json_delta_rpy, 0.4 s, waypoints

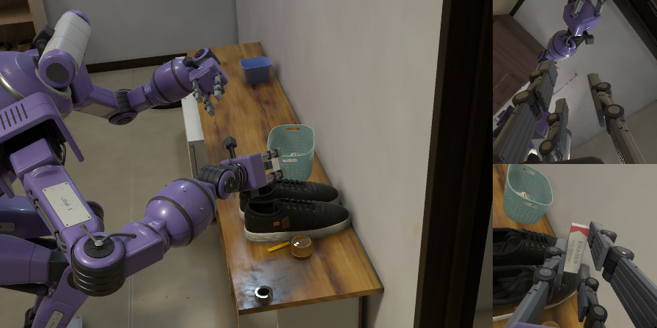R 729 -114 660, 64 70 -32, 76 -53 37, 18. L 604 142 745, -5 -100 -6, 85 -7 52, 33. Camera 510 -1482 1485, 9 86 -51, 99 -15 -7

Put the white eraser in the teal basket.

{"right": {"position": {"x": -75.8, "y": 69.0, "z": 23.2}, "rotation": {"roll": 7.3, "pitch": -20.7, "yaw": 10.8}, "grip": 0.10}, "left": {"position": {"x": 37.0, "y": -55.1, "z": -27.1}, "rotation": {"roll": 3.9, "pitch": -6.0, "yaw": -15.6}}}
